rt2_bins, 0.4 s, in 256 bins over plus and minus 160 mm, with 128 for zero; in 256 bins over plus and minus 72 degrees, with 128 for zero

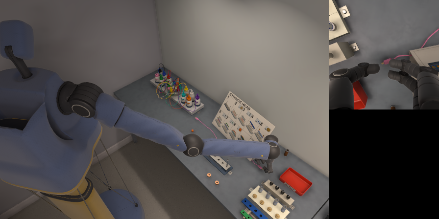R 303 -1136 41, 1 -1 -100, 89 46 0, 20, tips 0 -22 159, 15 20 160, -15 20 160. Base. Camera -585 -845 1402, 67 24 -70, 23 -97 -10

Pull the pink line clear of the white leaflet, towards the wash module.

0 129 129 128 128 128 128 226 128 130 128 128 126 128 128 126 128 128 128 128
